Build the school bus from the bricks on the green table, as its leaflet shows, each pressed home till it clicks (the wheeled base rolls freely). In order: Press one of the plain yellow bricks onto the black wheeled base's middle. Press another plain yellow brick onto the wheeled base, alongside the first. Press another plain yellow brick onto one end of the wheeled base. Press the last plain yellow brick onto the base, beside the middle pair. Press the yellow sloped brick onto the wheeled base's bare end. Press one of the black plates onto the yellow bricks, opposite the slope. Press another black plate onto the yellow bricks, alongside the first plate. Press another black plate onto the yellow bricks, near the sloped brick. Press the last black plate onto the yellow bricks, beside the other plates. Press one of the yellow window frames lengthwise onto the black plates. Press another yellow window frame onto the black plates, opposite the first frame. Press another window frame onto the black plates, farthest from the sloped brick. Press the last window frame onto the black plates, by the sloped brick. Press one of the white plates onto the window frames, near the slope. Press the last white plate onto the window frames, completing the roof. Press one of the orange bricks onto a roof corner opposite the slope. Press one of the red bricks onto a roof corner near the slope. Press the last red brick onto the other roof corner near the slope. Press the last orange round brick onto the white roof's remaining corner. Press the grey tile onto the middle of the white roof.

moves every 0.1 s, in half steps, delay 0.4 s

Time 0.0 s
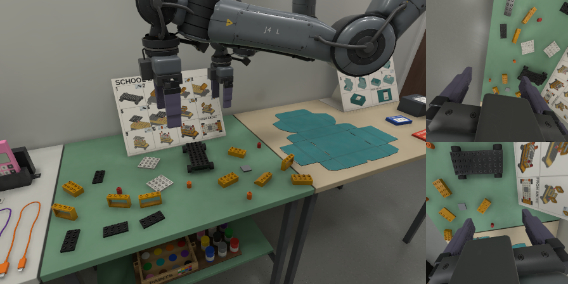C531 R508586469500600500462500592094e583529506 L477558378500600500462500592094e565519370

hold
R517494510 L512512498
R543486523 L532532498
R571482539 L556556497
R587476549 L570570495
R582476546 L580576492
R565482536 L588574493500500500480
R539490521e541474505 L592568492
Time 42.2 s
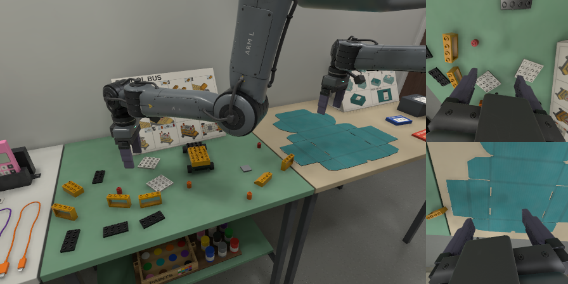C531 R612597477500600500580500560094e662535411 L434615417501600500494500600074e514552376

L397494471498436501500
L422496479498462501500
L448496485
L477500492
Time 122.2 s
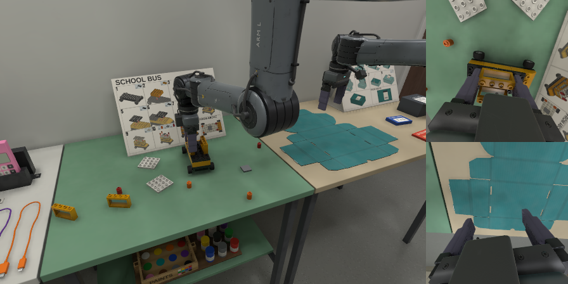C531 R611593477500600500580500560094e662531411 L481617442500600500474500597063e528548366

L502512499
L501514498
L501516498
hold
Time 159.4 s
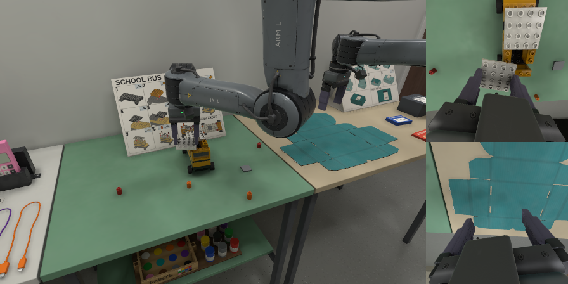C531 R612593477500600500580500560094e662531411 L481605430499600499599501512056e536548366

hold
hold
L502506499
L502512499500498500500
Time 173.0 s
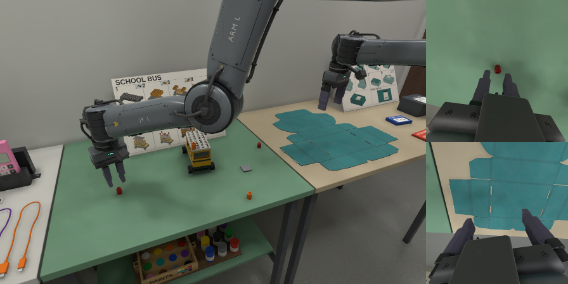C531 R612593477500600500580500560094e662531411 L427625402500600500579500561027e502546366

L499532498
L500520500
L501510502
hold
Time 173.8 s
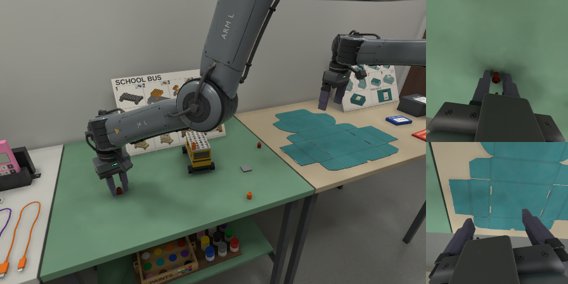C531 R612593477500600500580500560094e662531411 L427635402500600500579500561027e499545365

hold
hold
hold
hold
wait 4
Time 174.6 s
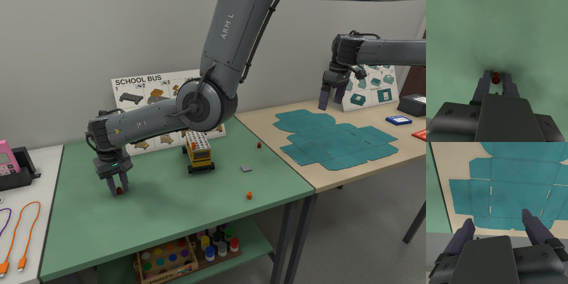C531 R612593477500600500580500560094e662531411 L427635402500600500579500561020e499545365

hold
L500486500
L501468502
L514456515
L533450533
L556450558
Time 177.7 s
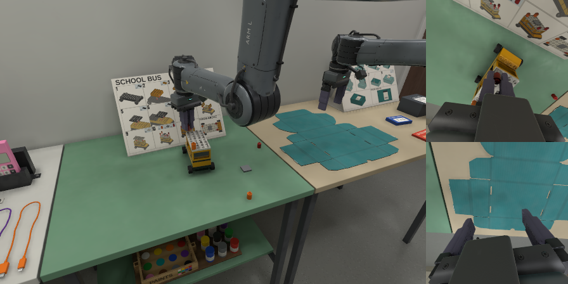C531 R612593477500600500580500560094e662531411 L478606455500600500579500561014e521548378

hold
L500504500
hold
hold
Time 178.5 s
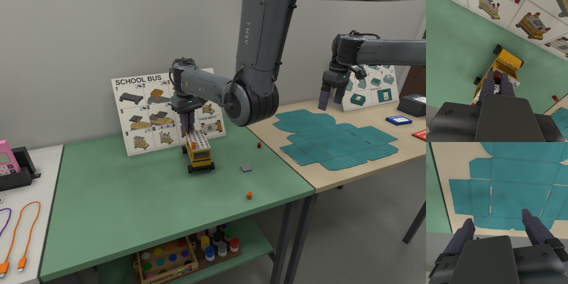C531 R612593477500600500580500560094e662531411 L478608456500600500579500561014e521548378

L501514496
hold
hold
L502512493
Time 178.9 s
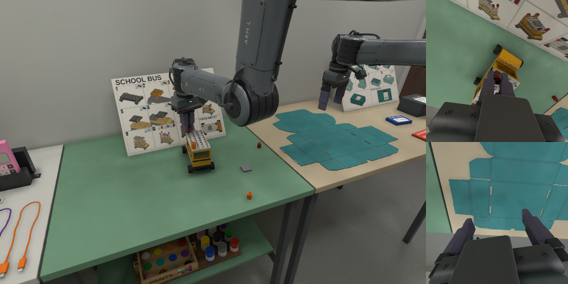C531 R612593477500600500580500560094e662531411 L477608456500600501579500561014e521548378

L502510493
L500508494
hold
hold
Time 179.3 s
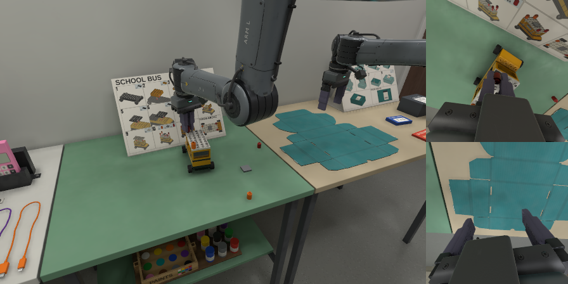C531 R611593477500600500580500560094e662531411 L477608456500600501579500561014e521548378

hold
L501506496
L501502496
hold
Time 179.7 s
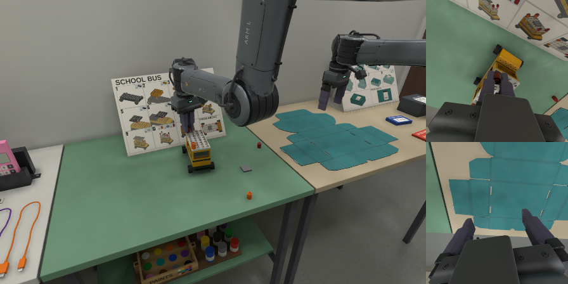C531 R612593477500600500580500560094e662531411 L477608456500600501579500561014e521548378

hold
hold
hold
hold
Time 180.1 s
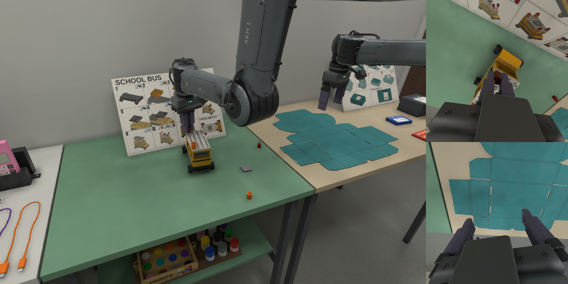C531 R612593477500600500580500560094e662531411 L478608455500600500579500561014e521548378

L499500498
L500498500
L500498500500502500500
L499500502
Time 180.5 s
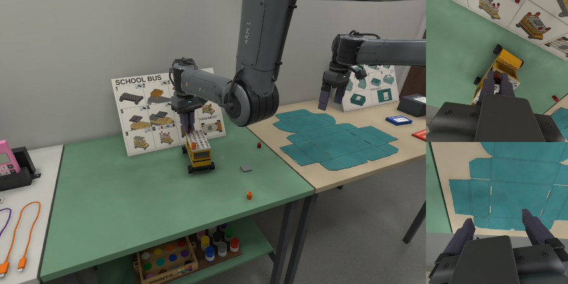C531 R612593477500600500580500560094e662531411 L478608455500600500579500561014e521548377

hold
L500504500
hold
hold
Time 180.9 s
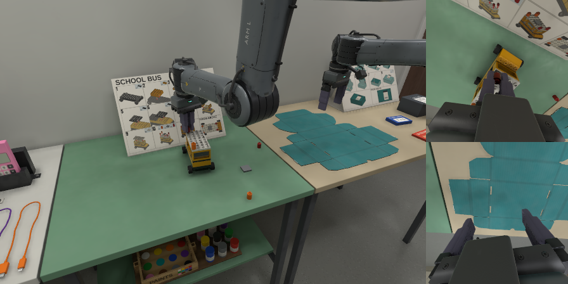C531 R612593477500600500580500560094e662531411 L478608455500600500580500560014e521548378

hold
L500504500
L500508500
L500510500
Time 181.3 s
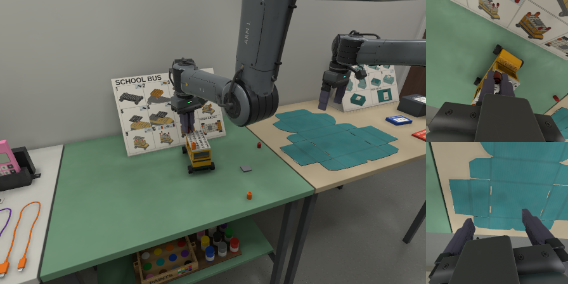C531 R612593477500600500580500560094e662531411 L477609455500600500580500560014e521548378

L499508498
hold
L501506498
L501504498
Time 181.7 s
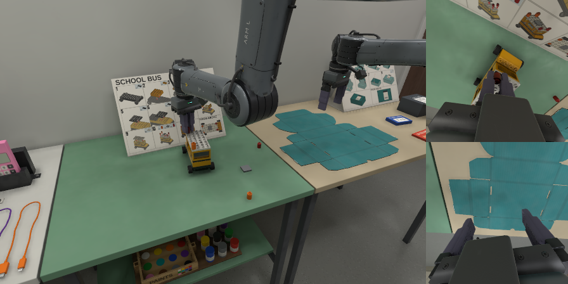C531 R612593477500600500580500560094e662531411 L477609456500600500580500560014e520548378

L501502498
hold
hold
hold
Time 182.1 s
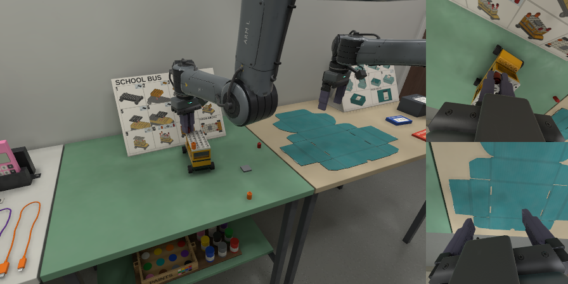C531 R611593477500600500580500560094e662531411 L477609456500600500580500560014e520548378

L500502500500500500510
L500502500500500500509
hold
hold
hold
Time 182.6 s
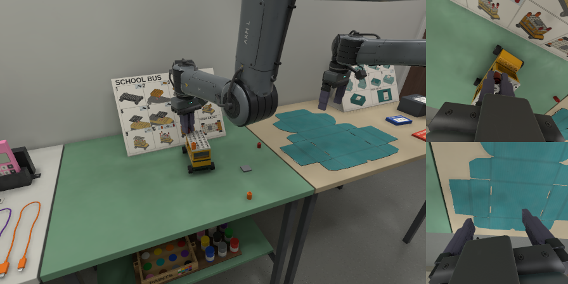C531 R611593477500600500580500560094e662531411 L477609456500600500580500560014e520548377

hold
hold
hold
L500480500
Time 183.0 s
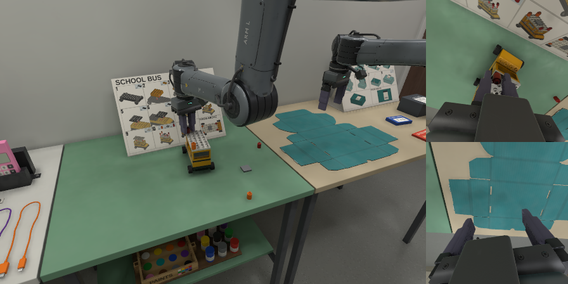C531 R612593477500600500580500560094e662531411 L477610456500600500580500560023e520548377

L504462499
L519460503
L540468510500500500504
L573490518
L599514524
L612532524
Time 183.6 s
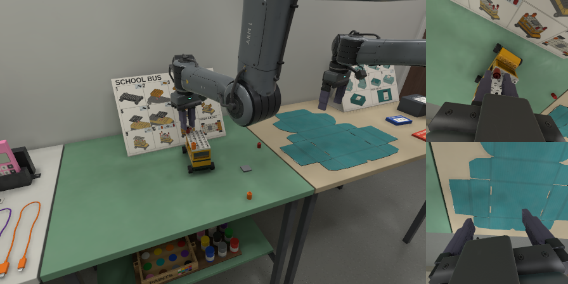C531 R612593477500600500580500560094e662531411 L478604455500600500580500560023e522548378

L612542526
L610546525
L612546524
L612546526
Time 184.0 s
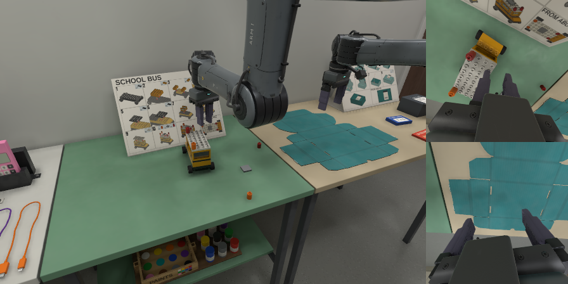C531 R612593477500600500580500560094e662531412 L496604460500600500580500560027e525548376

L610548525
L604544525
L597540522
L575530518
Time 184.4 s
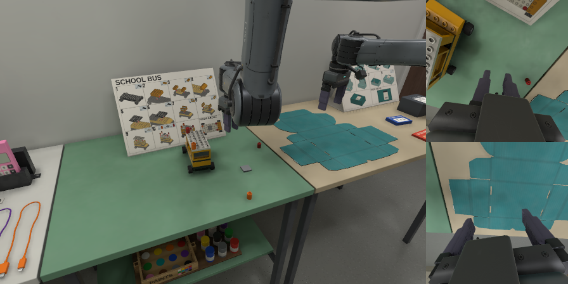C531 R612593477500600500580500560094e662531412 L521614465500600500580500560027e523548375

L549520512
L522510505
hold
hold
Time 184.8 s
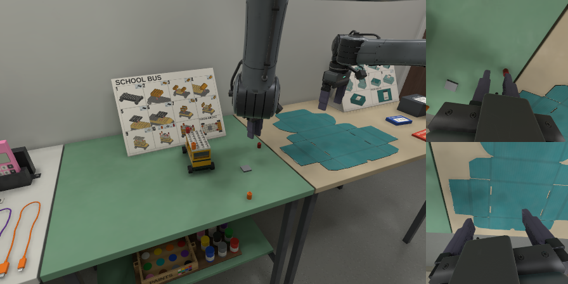C531 R612593477500600500580500560094e662531412 L543623470500600500580500560027e524548383

L502520499
L504540501e496496518
L502540501e495494520
L500532500e500496515
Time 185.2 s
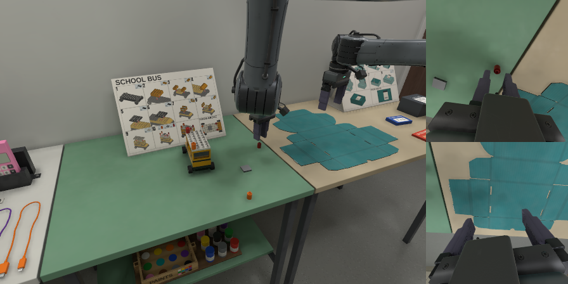C531 R612593477500600500580500560094e662531411 L547625471500600500580500560027e526547386

L499522498e500498508
L500512500e502500506
Le501500504
hold
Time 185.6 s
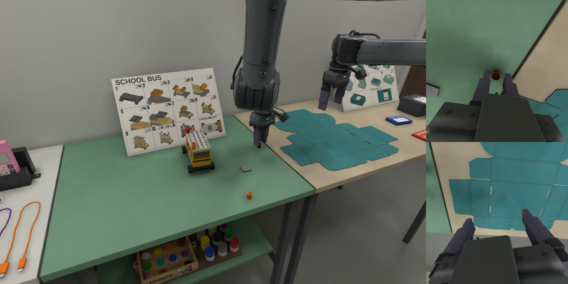C531 R611593477500600500580500560094e662531411 L548633472500600500580500560027e526546389

hold
L500500500500500500480
hold
hold
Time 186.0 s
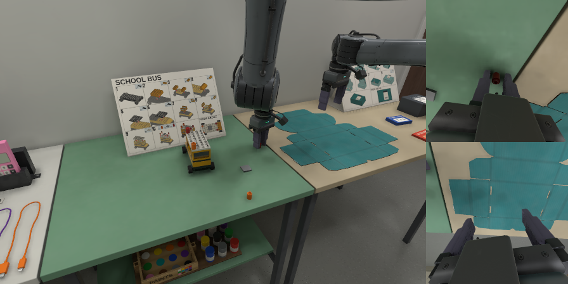C531 R612593477500600500580500560094e662531411 L548635472500600500580500560027e526546391

hold
hold
hold
hold
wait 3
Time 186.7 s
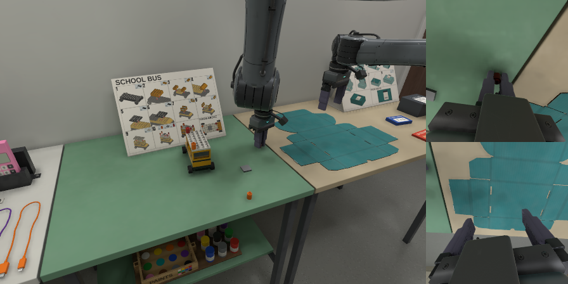C531 R612593477500600500580500560094e662531411 L548635471500600500580500560014e526546391

L500484500
L498468499
L482458494
L463450491
L436448486
L412450482
L401452478
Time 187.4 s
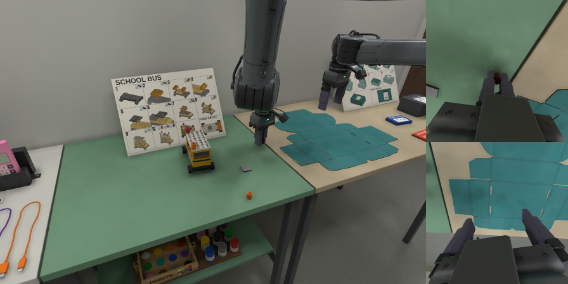C531 R612593477500600500580500560094e662531411 L548631471500600500580500560014e526546389

L401454478
L404454480
L401454478
L399454479
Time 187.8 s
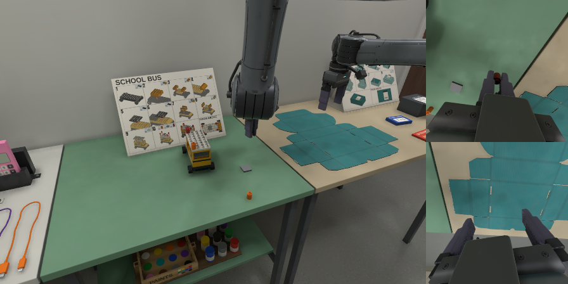C531 R612593477500600500580500560094e662531411 L535620469500600500580500560014e523548381

L404456480
L413462484
L426472484
L447490489
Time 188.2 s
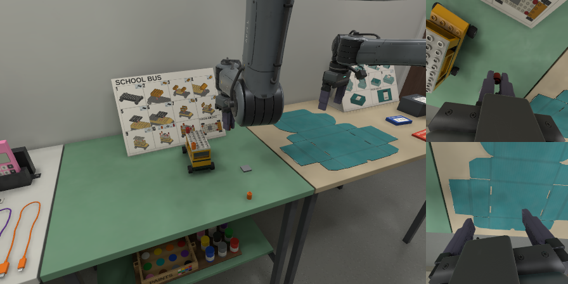C531 R612593477500600500580500560094e662531411 L512610464500600500580499560014e524548375

L471506493
L487508499
hold
L500502500
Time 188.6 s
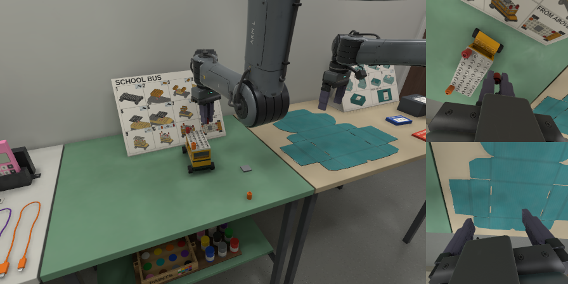C531 R612593477500600500580500560094e662531411 L493601459500600500580499560014e526548376

hold
hold
hold
L502512499
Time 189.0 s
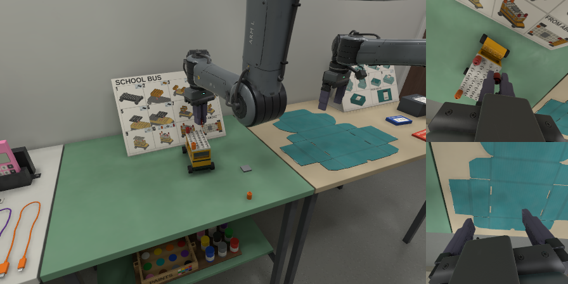C531 R612593477500600500580500560094e662531411 L489602459500600500580500560014e525548377

L502522499
L502520499
L500512500500498500500
L500510500
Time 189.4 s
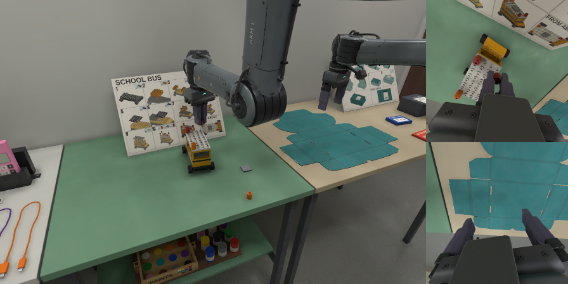C531 R612593477500600500580500560094e662531411 L489602459500600500580500560014e525548377

L500510500500500500500
L500508500
hold
L500502500
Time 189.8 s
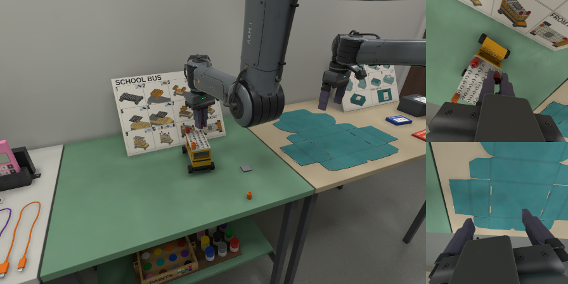C531 R612593477500600500580500560094e662531411 L489606459500600500579500561014e523548376

L500504500
L500504500
L500504500
hold
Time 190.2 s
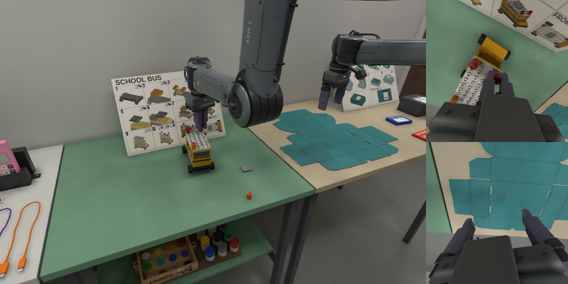C531 R612593477500600500580500560094e662531411 L489608459500600500579500561014e523548376

hold
L499500498
L499496498
hold
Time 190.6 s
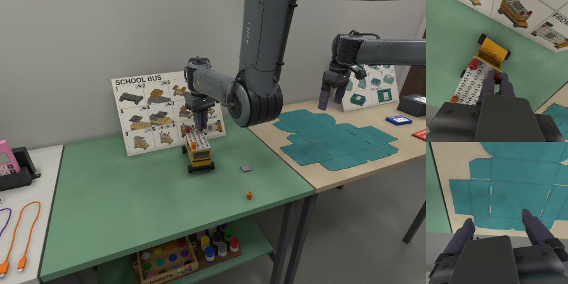C531 R612593477500600500580500560094e662531411 L489608459500600500579500561014e522548376

L499500502
L498504501
L498504501
L500502500
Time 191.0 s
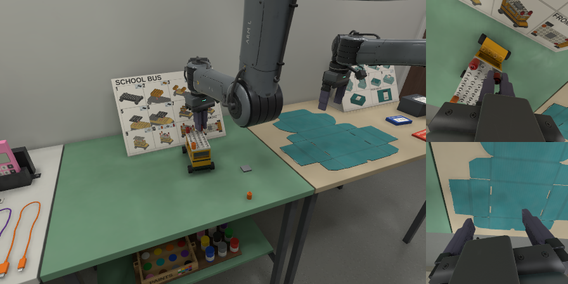C531 R612593477500600500580500560094e662531411 L489608459500600500579500561014e523548376

hold
hold
L500506500
L500508500
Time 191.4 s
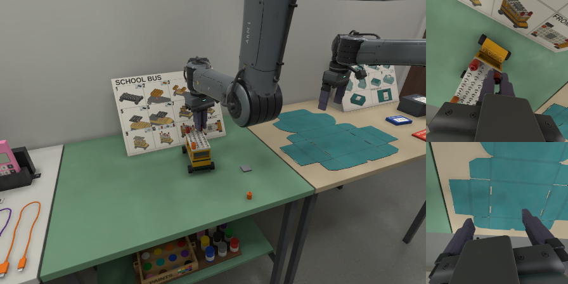C531 R612593477500600500580500560094e662531411 L489608459500600500579500561014e522548376

L501510498
L501514496
hold
hold
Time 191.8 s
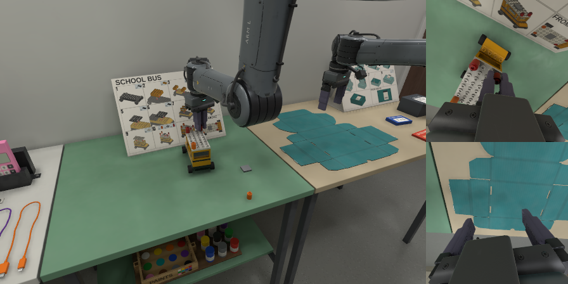C531 R612593477500600500580500560094e662531411 L489608459500600500579500561014e522548376

L502510493
L502508493
hold
hold
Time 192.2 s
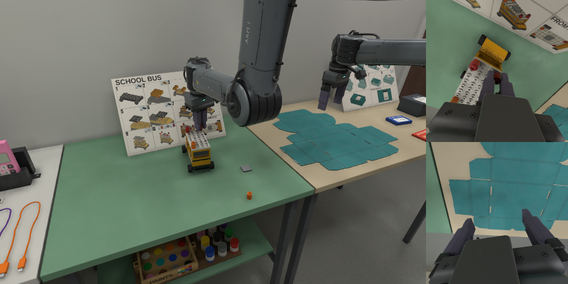C531 R611593477500600500580500560094e661531411 L489608460500600501579499561014e522548376

hold
L501504496
L501502496
hold
